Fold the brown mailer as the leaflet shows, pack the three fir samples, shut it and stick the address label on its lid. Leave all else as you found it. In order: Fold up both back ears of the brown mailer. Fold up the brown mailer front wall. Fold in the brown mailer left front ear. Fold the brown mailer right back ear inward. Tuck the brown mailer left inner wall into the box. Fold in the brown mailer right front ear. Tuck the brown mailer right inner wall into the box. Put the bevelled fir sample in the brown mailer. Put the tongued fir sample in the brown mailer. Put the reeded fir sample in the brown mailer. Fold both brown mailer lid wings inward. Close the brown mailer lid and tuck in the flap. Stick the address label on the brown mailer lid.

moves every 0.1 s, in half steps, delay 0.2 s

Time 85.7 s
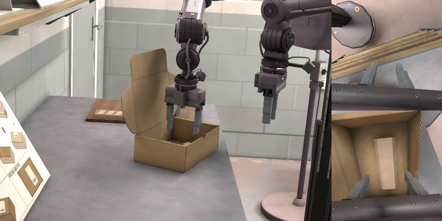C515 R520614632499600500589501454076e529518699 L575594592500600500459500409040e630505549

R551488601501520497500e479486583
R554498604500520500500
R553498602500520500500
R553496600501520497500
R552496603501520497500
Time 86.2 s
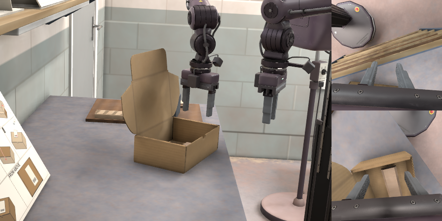C515 R533608656499600500580501440076e522510721 L575594592500600500459500409040e630505549

R548496604500520500500
R540498607500522500506e517498595
R524498608502522499500e524492602
R505498610502522499500e538494612
R482500609500522500500e554492621
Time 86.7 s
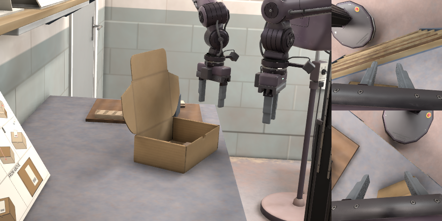C515 R544607684499600500567500426076e524511747 L575594592500600500459500409040e631505549

R466500606500520500500
R455500604502520499500
R450500601502520499500
R447500598500520500500
R447500598500520500500
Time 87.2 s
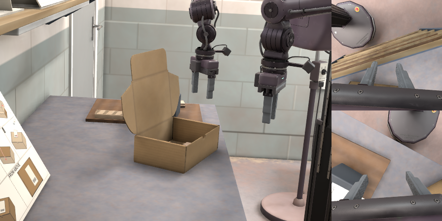C515 R536607713500600500550500414082e540510778 L575594592500600500459500409040e630505549

R448500598500520500500
R448498598502520499500
R447498598503520501500
R448500598501520502500
R448500598500520500500
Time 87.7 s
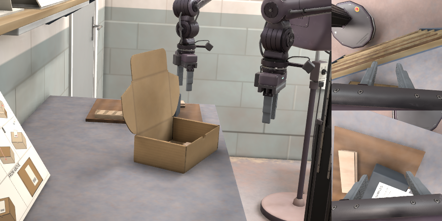C515 R521607740500600500533500406082e560510794 L575594593500600500459500409040e630505549

R450498595500520500500
R457500584503518501500
R466500568503514501500
R481498538
R495498510501502502500
